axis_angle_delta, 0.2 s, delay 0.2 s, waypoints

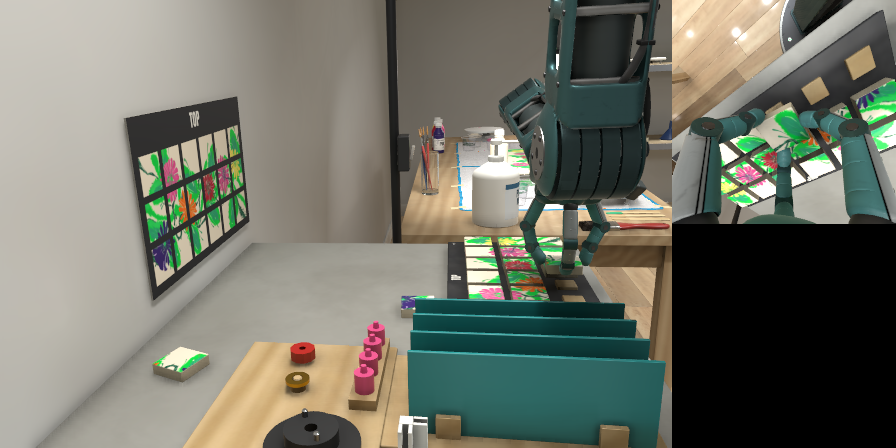R 41 -321 58, 0 1 -100, 90 44 0, 50, tips 0 -35 152, 25 14 151, -31 18 152. Base. Camera 205 553 366, 20 -94 -27, -98 -19 -5

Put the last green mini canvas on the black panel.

position: -0.6 -0.3 -0.5; rotation: -0.12 -0.03 0.99 4.0; gripper: 3.5; thumb: 0.0 1.3 -0.4; index: -1.0 -0.6 -0.4; middle: 1.5 -1.3 -0.6
base: 0.0 0.0 -0.1
